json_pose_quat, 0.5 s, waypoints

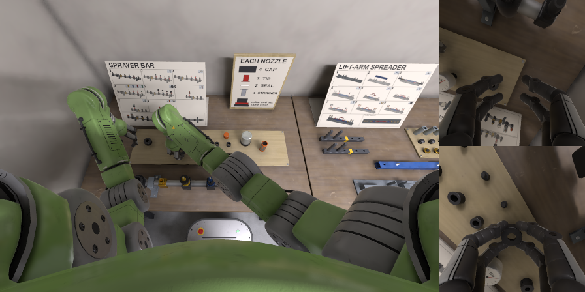R 451 174 42, 0 0 -100, -85 53 0, 11, tips 19 -13 146, 18 14 145, -18 12 145, -18 -13 145. L 451 385 121, 0 0 -100, -31 95 0, 30, tips 19 23 147, 18 -23 147, -18 -23 147, -18 23 147. Base. Head 0 63. Camera 97 4 796, 45 0 -89, 0 -100 0
{"right": {"position": [0.451, 0.174, 0.042], "rotation": [0.001, 0.485, -0.874, 0.000], "gripper": 0.011, "thumb": [0.019, -0.013, 0.146], "index": [0.018, 0.014, 0.145], "middle": [-0.018, 0.012, 0.145], "ring": [-0.018, -0.013, 0.145]}, "left": {"position": [0.451, 0.385, 0.121], "rotation": [0.002, 0.158, -0.987, -0.001], "gripper": 0.030, "thumb": [0.019, 0.023, 0.147], "index": [0.018, -0.023, 0.147], "middle": [-0.018, -0.023, 0.147], "ring": [-0.018, 0.023, 0.147]}, "base": [0.000, 0.000, 0.000], "head": [0.001, 1.101]}

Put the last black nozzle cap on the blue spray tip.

{"right": {"position": [0.415, 0.072, 0.096], "rotation": [0.000, 0.744, -0.668, 0.000], "gripper": 0.010, "thumb": [0.018, -0.013, 0.146], "index": [0.018, 0.013, 0.145], "middle": [-0.018, 0.014, 0.146], "ring": [-0.018, -0.014, 0.145]}, "left": {"position": [0.508, 0.347, 0.064], "rotation": [-0.004, 0.362, -0.932, 0.000], "gripper": 0.031, "thumb": [0.018, 0.024, 0.147], "index": [0.018, -0.024, 0.147]}}
